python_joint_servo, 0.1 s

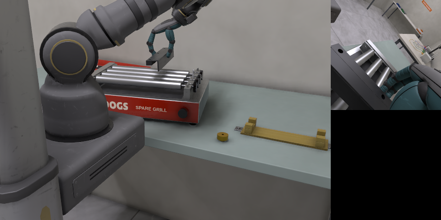R joints 53 58 71 79 -13 79 -93, 490 17 181, 0 7 -100, -21 97 7, 32, tips 13 15 105, 18 59 106, 4 60 105. Torso joints 542. Base. Camera -448 -441 398, 84 39 -36, 43 -90 1
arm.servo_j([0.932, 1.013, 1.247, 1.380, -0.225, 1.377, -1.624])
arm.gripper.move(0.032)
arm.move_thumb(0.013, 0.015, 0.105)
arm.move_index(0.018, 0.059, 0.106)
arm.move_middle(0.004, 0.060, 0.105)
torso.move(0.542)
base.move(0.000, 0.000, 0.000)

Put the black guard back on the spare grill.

arm.servo_j([0.957, 1.118, 1.213, 1.160, -0.216, 1.569, -1.751])
arm.gripper.move(0.017)
arm.move_thumb(0.014, 0.030, 0.102)
arm.move_index(0.017, 0.048, 0.103)
arm.move_middle(0.004, 0.055, 0.104)
